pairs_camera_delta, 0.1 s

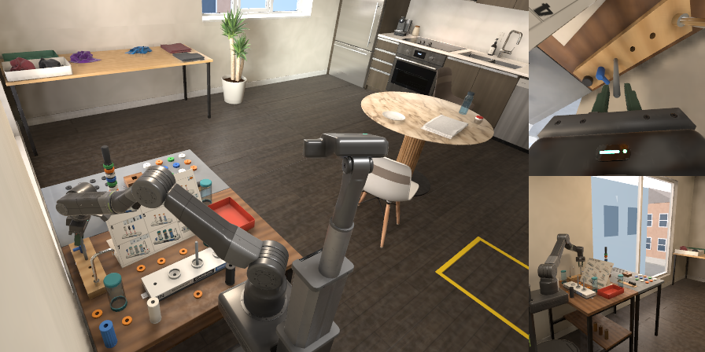R -721 247 1315, -33 80 50, 13 56 -82, 27. Base. Camera 1141, 8 -83 -56

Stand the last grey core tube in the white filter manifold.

position x=+0 y=+9 z=+7 rotation rx=+0.1 ry=-0.1 rz=+0.1 grip=-2
